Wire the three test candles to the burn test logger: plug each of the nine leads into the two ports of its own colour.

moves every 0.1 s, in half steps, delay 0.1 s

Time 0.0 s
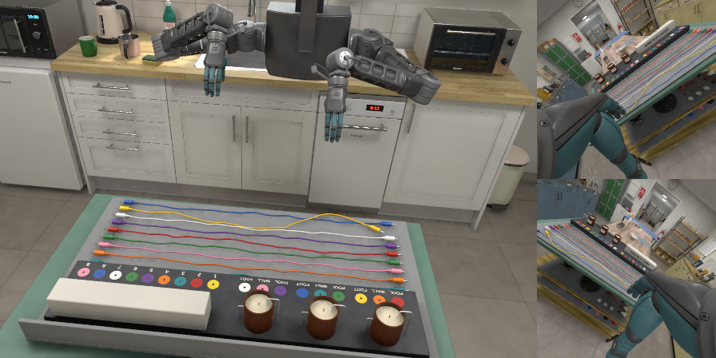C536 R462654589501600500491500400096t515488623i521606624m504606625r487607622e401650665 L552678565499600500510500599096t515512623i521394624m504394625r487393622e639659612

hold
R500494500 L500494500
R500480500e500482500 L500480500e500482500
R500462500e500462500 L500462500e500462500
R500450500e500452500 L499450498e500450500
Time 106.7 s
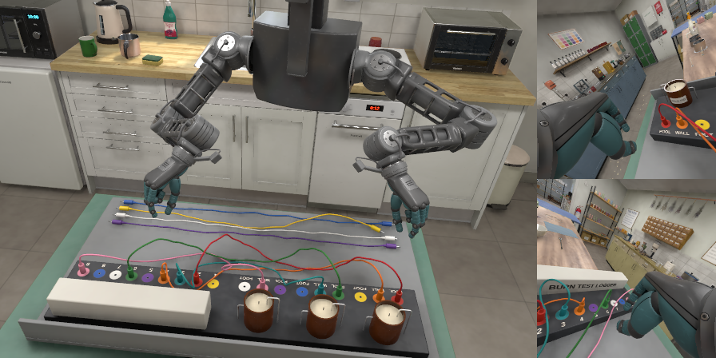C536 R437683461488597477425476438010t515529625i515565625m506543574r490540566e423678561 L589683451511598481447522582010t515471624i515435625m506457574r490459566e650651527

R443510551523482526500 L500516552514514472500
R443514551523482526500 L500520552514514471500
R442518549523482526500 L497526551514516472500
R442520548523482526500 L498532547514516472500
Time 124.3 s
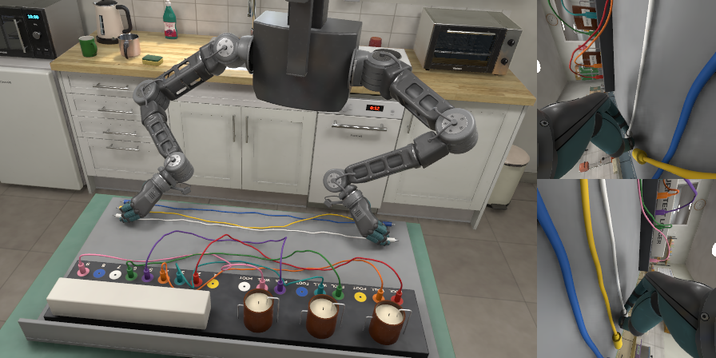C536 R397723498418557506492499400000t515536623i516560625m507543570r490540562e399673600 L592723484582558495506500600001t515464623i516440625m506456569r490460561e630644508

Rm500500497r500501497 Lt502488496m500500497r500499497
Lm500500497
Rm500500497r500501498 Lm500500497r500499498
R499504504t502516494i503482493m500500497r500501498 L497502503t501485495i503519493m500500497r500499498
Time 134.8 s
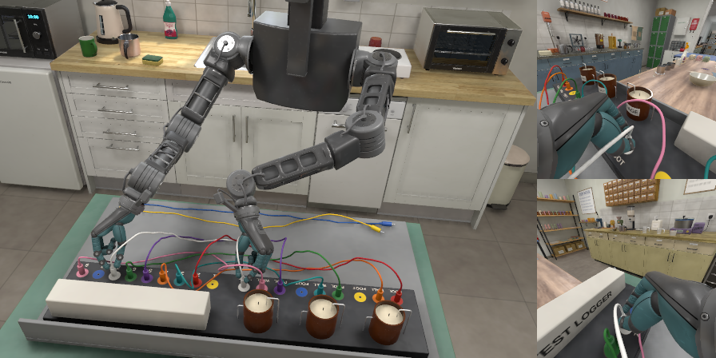C536 R411705433515582444404500473000t515536625i516559625m506544574r490540566e433683557 L491705429467582453419500558002t515466624i516442626m507456574r490460566e567644499

Rt500500499i501495500 Lt500496499i500506498
Rt500505498i501496498 Lt501491497i502511496m500500497r500500498
Rt501509497i502492497m500500498r500500498 Lr500500497
Rt501512496i501492496m500500497r500500497 Lm500500497
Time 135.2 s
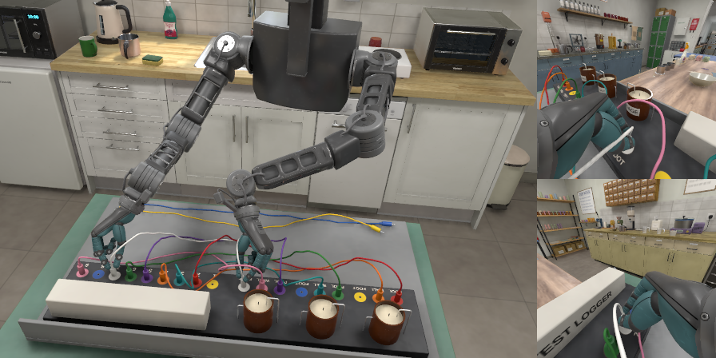C536 R411704433515582444404500473000t515537625i516556626m506544574r490540566e433683557 L490705429467582453419500558000t515463624i516444626m507456574r490460566e567644499

R500504500t501509497i501493497m500500497 L501504502m500500497r500500497
R500506500t500506498i500495498m500500497r500500497 L501506504t500491497i501510497m500500497r500500497
R499508498m500500497r500500497 L503510503t501490497i502511496m500500497
R497508497m500500497 L503510503t501489497i502512496m500500497r500500497
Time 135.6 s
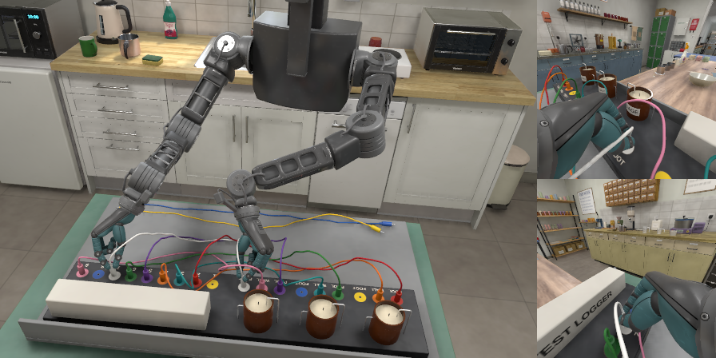C536 R411705433515582444404500473000t515539624i516556625m506544571r490540563e433683557 L491705429467582453419501558000t515463624i516445625m507456570r490460562e567644499

R497508497t500507498i501493498m500500497r500501498 L503510503m500500497
Rt500509498i501492498m500500497r500501498
Rt501510497m500500497r500501497 Lt500488496m500500497r500499498
Rt501512497i502491497m500500497
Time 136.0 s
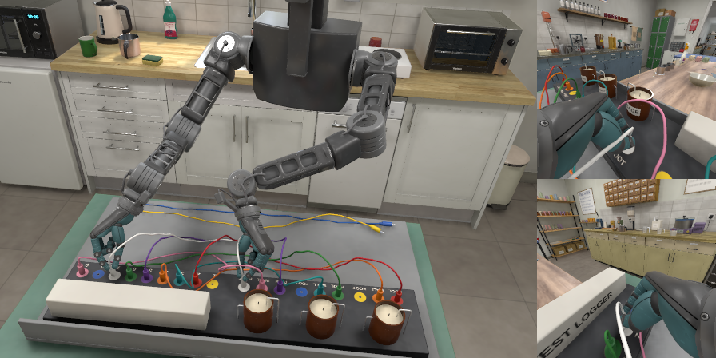C536 R411705433515582444404500473000t515538624i516555625m506544567r490541559e433682557 L491705429467582453419501558000t516463624i517446625m507456566r490460559e568644499

R501510502t501513496i502490496r500501498 L501512504
R503516501m500501498 L502516506m500499498r500499499
R505522503i501489496r500501499 L502520508
R506526505 L502526508
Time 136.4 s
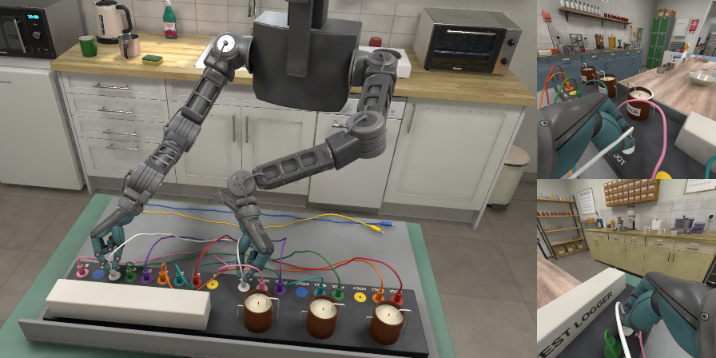C536 R411705433515581444404500473000t515539625i517555625m506544564r490542557e434682557 L491705429467581452419501558000t516463624i517446626m507456564r490458557e568644499

R504530505 L503530510r500499499
R504530505
hold
hold
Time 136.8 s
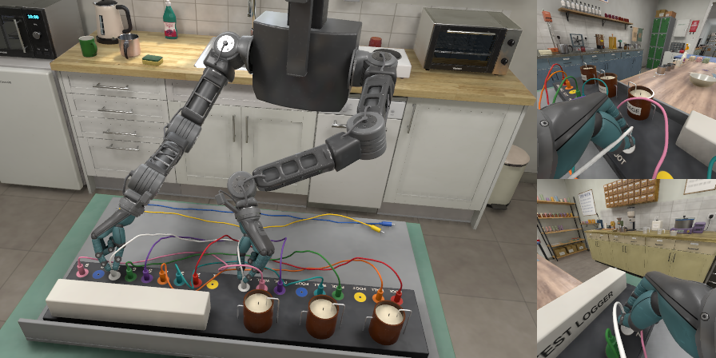C536 R411705432515581443404499473000t517539625i516554625m506545563r490543556e434683558 L491706429467581452418501558000t516462624i517446626m507455563r490457556e568645499

hold
R503532510 L502526512
R504536511 L502528512
R504538511
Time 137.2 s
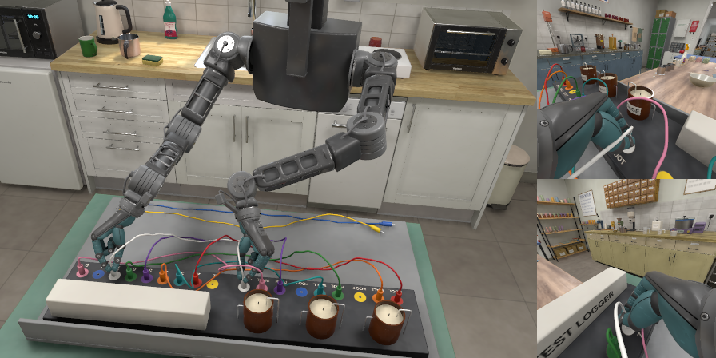C536 R411706432515581443404499473000t518541624i517552624m506545563r490543556e434683558 L491706429467581452418501558000t516462624i517446626m507455563r490457556e568645499

R504524511
Rm500500499 Lt499493498i501508497m500500501r500500501
Lm500501502r500501502
R499510511 L501524510
R499506504t498503498i501496498m500500502r500499502 L502512506502500499500m500501503r500501502e498496501
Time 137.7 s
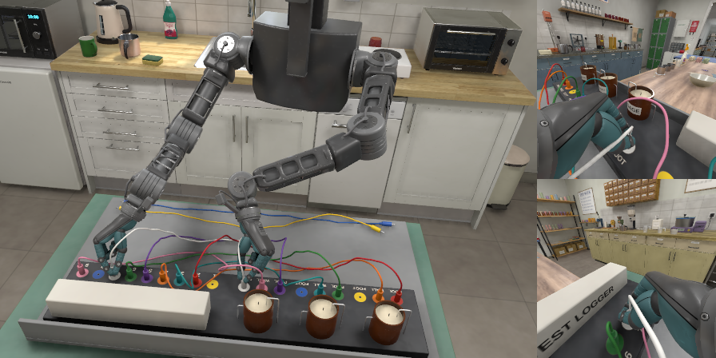C536 R412709432515581444404500473000t518543624i517553625m506545563r490543556e435684558 L491706429467581452418501558000t517463624i517446626m507455564r490457557e568645499

R499500498t497494500i500504500m500499504r500498506 L502498499500500500500e497490499
R499496498500500500500t497488501i499510501m500499509r500497507 L500496500
R497492499t497489501m500499505r500498507 L500496500
R493492504500500500500i499507501m500500503r500500505 Lt500492497i501509497m500500499r500500499
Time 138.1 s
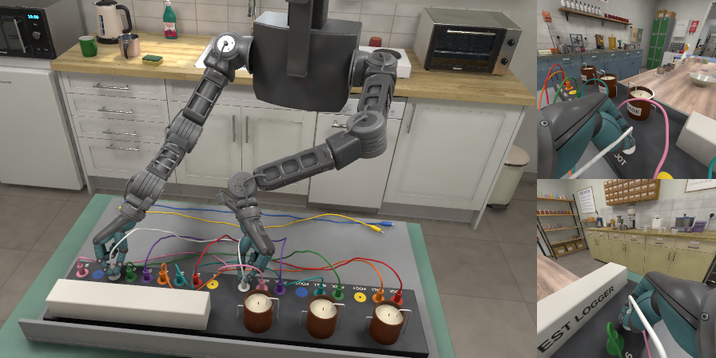C536 R412709432515582444404500473000t516538624i517556625m506544567r490541561e435683556 L491706429467581452419501558000t516463624i517446626m507456566r490458559e568644498

R490496509503500501500m500500503 Lt500493498i501508498
R492500509 Lt500495498i501506498
Rt500499500m500500503 Lr500500501
Rm500500503 Li500506498m500500501
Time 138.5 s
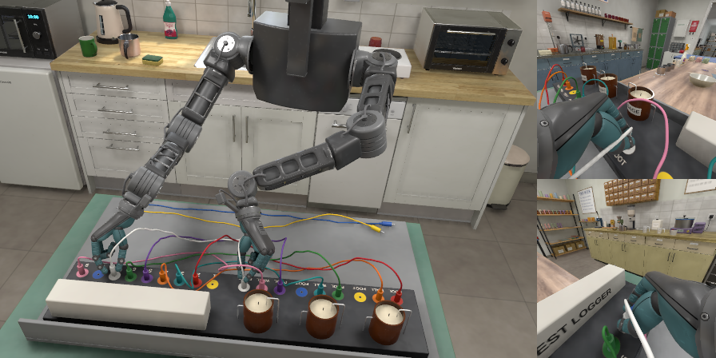C536 R410708433515582445404499473007t515531624i516563626m507544572r490541566e434683557 L491706429467581452418501558000t516463624i517445626m507456566r490458558e568644498

Lt500494499
hold
Rm499500501
R500500500
R500492506
R502484512t500505500i500494500
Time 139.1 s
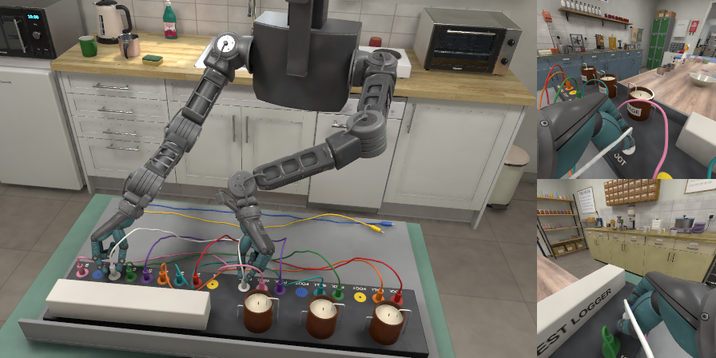C536 R410707433515582445404500473008t515530624i516563626m506543575r490541566e434683557 L491706429467581452418501558000t515463625i516445626m507456566r490458559e568644498

R501486510m500500499
Ri500494500
R500500500t500504500i501494500
Rt500504500i500499499
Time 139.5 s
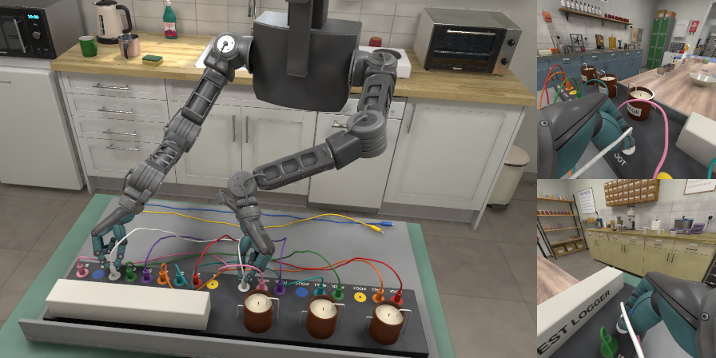C536 R411705434515582445404499473001t515535624i516558626m506543574r490541566e433684558 L491706429467581452418501558000t515463625i516445626m507456566r490458559e568644498

Rt500503499i501495498r500500499
Rt500506498i501493497m501500497r500500497
R501504502
R501508502t500506498i501493498m500500497r500500497
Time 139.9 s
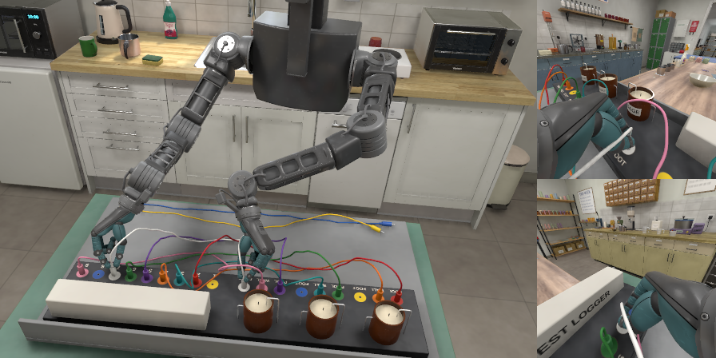C536 R411705434515582445404500473000t516536624i516555625m506543573r490541564e433683558 L491706429467581452418501558000t515463625i516445626m507456566r490458559e568644498

R502510499m500500497r500500497
Rt500506498m500500497
R504510499m500500497r500500497
Rm500500497r500501498
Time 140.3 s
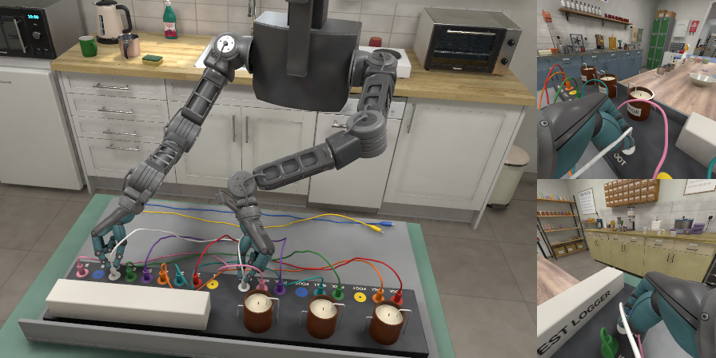C536 R411705434515582444404499473000t516537624i516555625m507544569r490541561e433684558 L491706429467581452418501558000t515463625i516445626m507456566r490458559e568644498

hold
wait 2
R503516503
R503522503
R504528505
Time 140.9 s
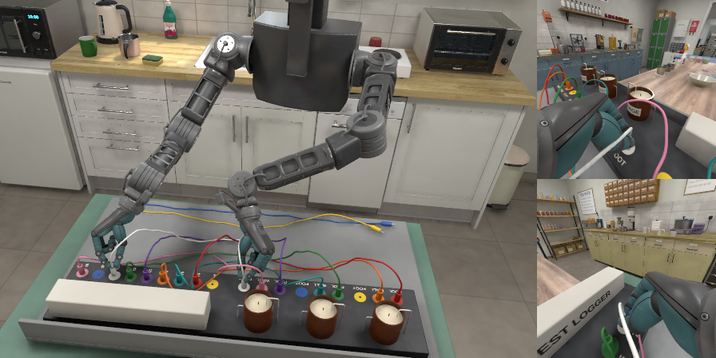C536 R411705434515582444404499473000t516537624i516555625m506544567r490542559e433684558 L491706429467581452418501558000t515463625i516445626m507456566r490458559e568644498

R504532507
R504532507
hold
hold
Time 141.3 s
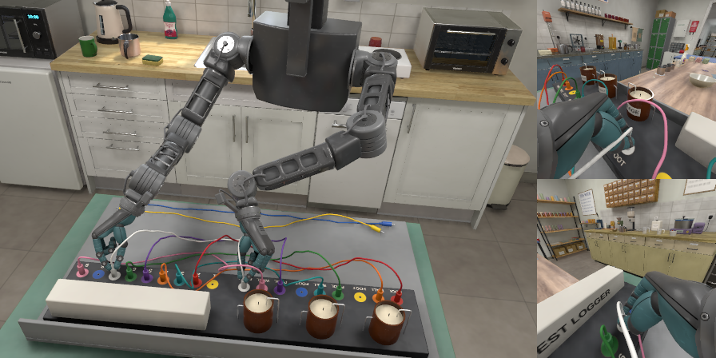C536 R411707434515581444404499473000t517536624i517554625m506544567r490542559e434684559 L491706429467581452418501558000t515463625i516445626m507456566r490458559e568644498

R506528506
R506530506
R507532508
R504530507
R504518505e496496499
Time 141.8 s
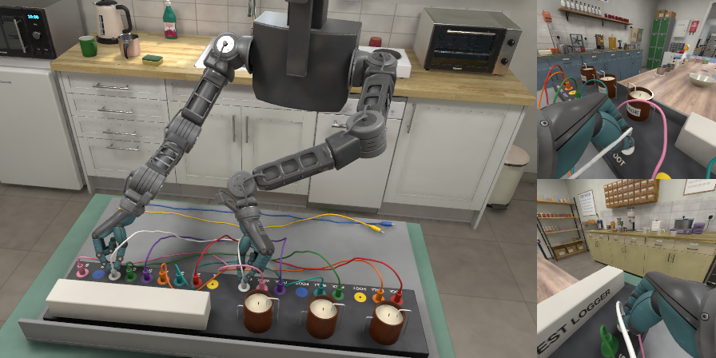C536 R411707434515581443404499473000t517537624i517554625m506544567r490542559e434685559 L491706429467581452418501558000t515463625i516445626m507456566r490458559e568644498

R501504502504502499500 L501500502
R500500500502502499500
R499498498500500500500t499504499i500495499 Li501507498r500500501
Rt500501500i500498500 Lt501497499i501503499m500500502r500501502
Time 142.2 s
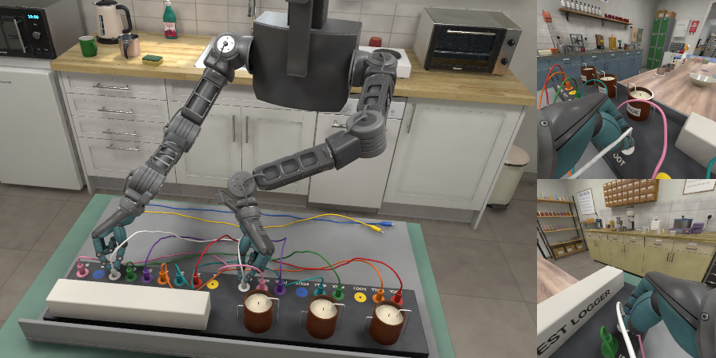C536 R411706434515581444403499474000t516536624i516555625m506544567r490542559e433684558 L491706429467581452418501558000t515463625i516445626m507456566r490458559e567644499

R500500500t501499500i500501500 Lt501503499i500497499r500501505
Rt501497500i500504500 Lt500506500i499492500m500500506r500501506
Rt501495500i500505500 Lt500507500i498491499m500500503r500501505
Li499493500
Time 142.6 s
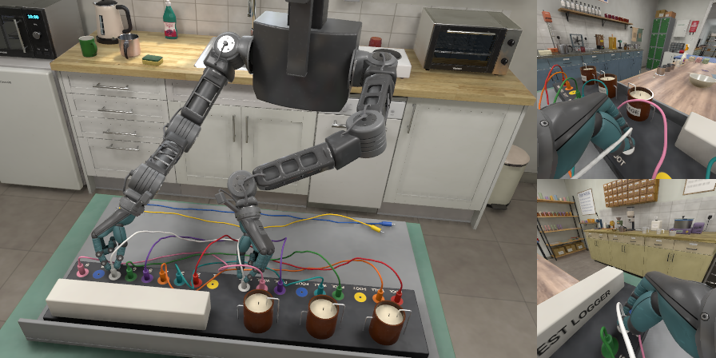C536 R411706434515581444404499474000t517535624i516556625m506544567r490542559e433683558 L491705429467581452418501558001t515465624i516443625m507456569r490459563e567644499

Rt500498500i500504500m500500501r500500501 Lt500502500m499500502
Rt499500500i499504500m500500502r500499504 Li500499500
Rt498500500r500499505
Rm500500502r500499505 Lm500500502
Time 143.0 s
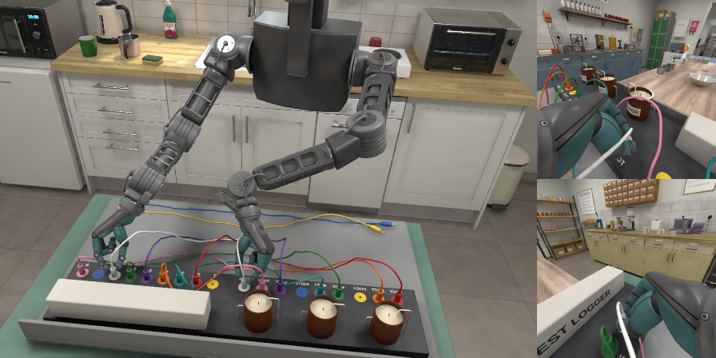C536 R411706434515581444404499474006t517531624i516561625m507544567r490541561e433683558 L491706429467581452418501558009t515470624i515436625m506456573r490460566e567644499

Rt499499500m500500502
R502500499m500500502
R503498501m500500502 L499498503t501499500
R500480506m500500502 L502480508t501495499i501504499m500500499r500500499
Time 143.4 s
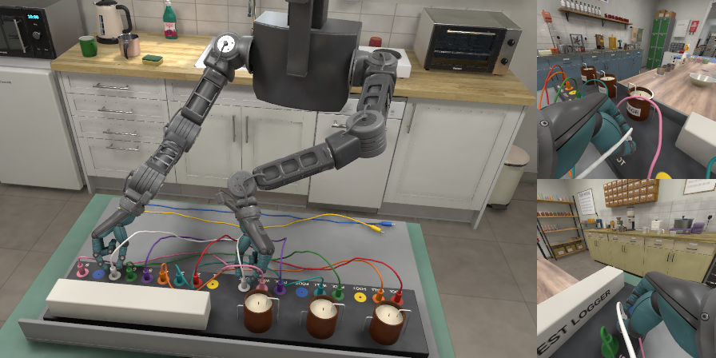C536 R411706434515581444404499474008t515531624i515563625m507543570r490540565e433683558 L491706429467581452418501558009t515470624i515436625m506456574r490460566e567644499

R496456514t500499500i500502500m500500502 L505456511t501493498i501506498m500500498r500499498
R495428518506496506500m500500502 L510430513504504492500t500496499i500504499r500500499
R494412521513490515500m500500502 L512414517509510482500t499502500i499498500m500501500e522448491
R496408520517484520500 L512410517513514475500t499506502i499495502m500500501r500500502e510438493
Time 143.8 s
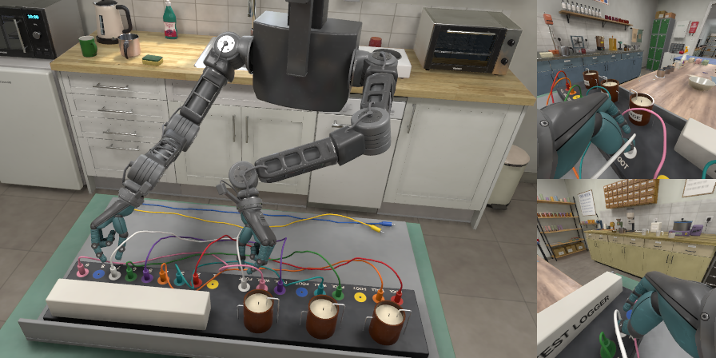C536 R410698436514582445404498473009t515530624i516564625m507543572r490540566e431683559 L492698431468582453419502559001t516464623i516441624m506456573r490459564e570640497

R495420518519482521500e484480495 L509420516514514472500t499506501e504442499
R498442513516486518500e480466489 L506444513512512477500t500504501r500500501
R500466506512492513500 L505466509508508485500
R497482503506496506500 L501486504504504492500
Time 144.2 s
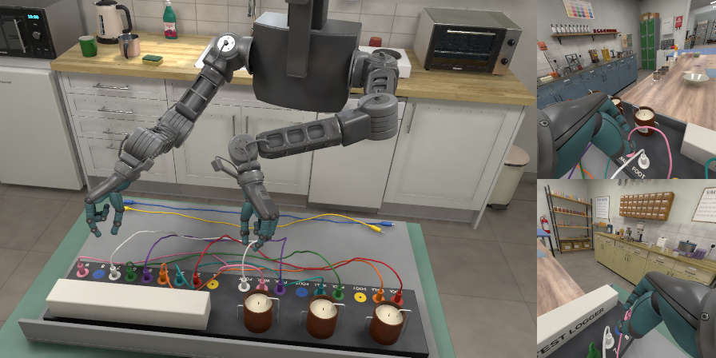C536 R409683440507590456408489461010t515529624i516565626m507543574r490540566e427677557 L495682435478590463426510567009t515470624i515436626m506456574r490460566e572629497

hold
hold
hold
hold
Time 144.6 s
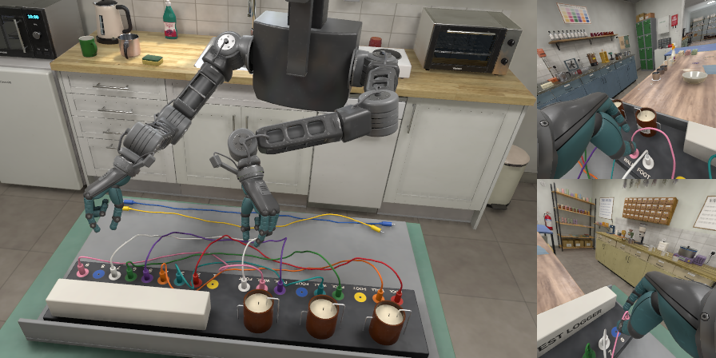C536 R409680441506591459410487459010t515529624i516565626m507543574r490540566e425675557 L495681435481592465428511568010t515471625i515436626m506456574r490460566e572627497

hold
L500500500
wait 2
R499502511 L513502508
R498504521501500502500 L527504519499500498500
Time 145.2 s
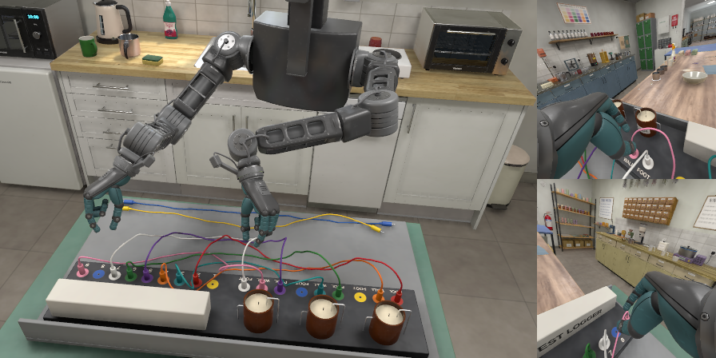C536 R409680441506591459409487459010t515529624i516565626m507543574r490540566e425675557 L495680435481591464428511568010t515471625i515436626m506456574r490460566e572627497

R495508539504496507500 L548506533501506491500
R493508550510492512500 L560506544503512484500
R491510559516486516500 L570508549505518477500
R493510559519484521500 L569508552506522473500
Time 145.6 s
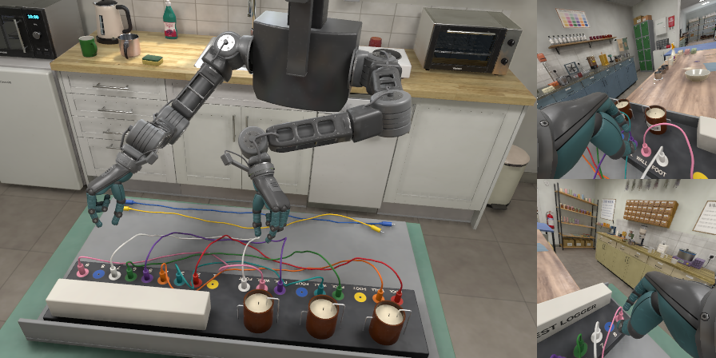C536 R408682448503592461411484457010t515529624i516565626m507543574r490540566e422678562 L504681441484593466431515571010t515471625i515436626m506456574r490460566e581626495

R493510559520482523500 L569508552505522469500e559476502
R494508556520482523500 L569508552505522469500e552474505
R493510557520482523500 L569510552507522469500
R493510559520482523500 L569510552507524469500
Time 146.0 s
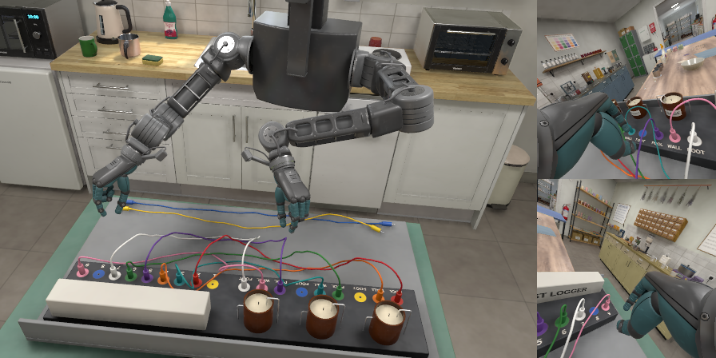C536 R406684460492596473420478444010t515529624i516565626m507543574r490540566e416679571 L518683452498595470447525581010t515471625i515436626m506456574r490460566e594622496

R493514559522482523500e464490547 L570512551507524469500
R494514556522482523500e464486547 L569512552507524469500
R494516554520482523500 L568516550507522469500
R494522556520482523500 L568518550507522469500
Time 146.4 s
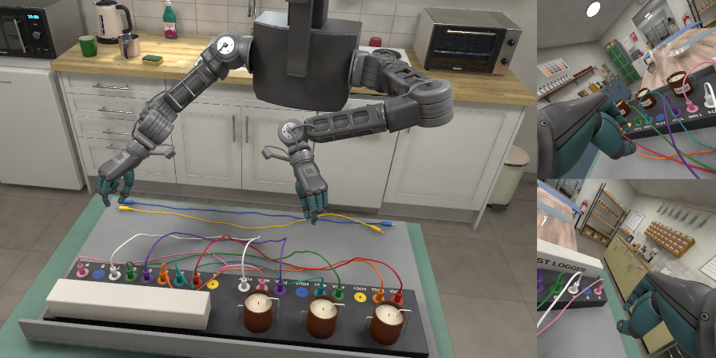C536 R404686473478596485432474431010t515529624i516565626m507543574r490540566e409678581 L533686463514595473468530590010t515471625i515436626m506456574r490460566e605619498

R494526556520482523500 L570522549507522469500e542486514
R494528554520484525500 L568524550507524469500e538486515
R493530550520484525500 L567528548507524469500e534490515
R492534549520482523500 L567534546507524469500e531496513
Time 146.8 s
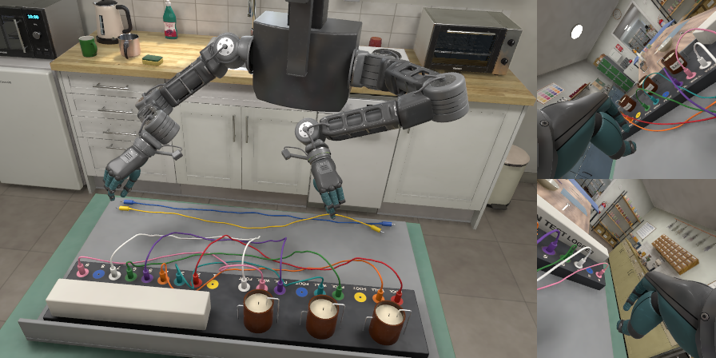C536 R402691484463593494446474420010t515529624i516565626m507543574r490540566e403676591 L548690473531591473490531595010t515471625i515436626m506456574r490460566e614616500

R493540546520482523500 L566538544505522469500
R495544544520482523500 L566542544505522469500
R496548541522482523500 L566548542506524467500
R495548537520482523500 L563552539506524467500e523520505
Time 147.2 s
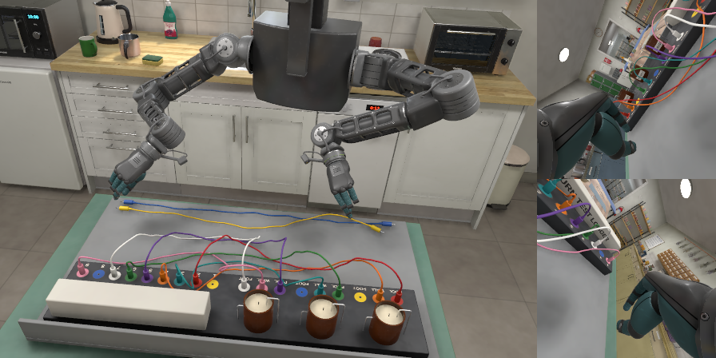C536 R400699494448585501461478411010t515529624i516565626m507543574r490540566e399672600 L562697483545584470513527595010t515471625i515436626m506456574r490460566e620616503

R494550535520484523500 L558554538507522469500e531538507
R496550535520484523500 L557554537505522469500e537548510
R497544530520482523500 L552550532505524469500e533548513
R498538526520482523500 L542544527505524469500e529544512
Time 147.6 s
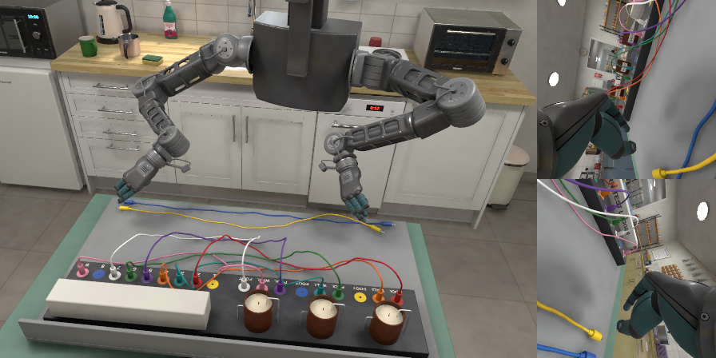C536 R399708502434575505476485404010t515529624i516565626m507543574r490540566e397670606 L575707490557574465534518592010t515471625i515436626m506456574r490460566e626623505

R498530520520482523500 L532534521507522469500e529542514
R498524515519484521500 L526526515506522471500e530538516
R499518511514486519500e501502502 L518518511505518477500e526530515
R500510506510490513500e499496503 L511512509503512484500e518522511
